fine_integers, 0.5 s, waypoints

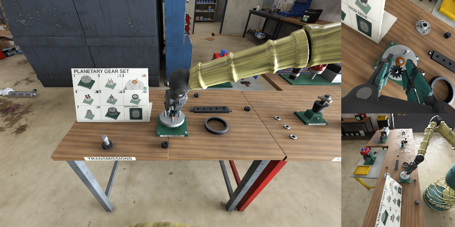R 696 128 1002, 43 22 -87, 46 -89 0, 32. Base. Camera 134 17 1449, 75 16 -64, 20 -98 0
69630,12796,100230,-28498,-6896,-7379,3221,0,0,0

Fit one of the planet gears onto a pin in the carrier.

69629,12739,97625,-28492,-6896,-7383,43,-5,1,0
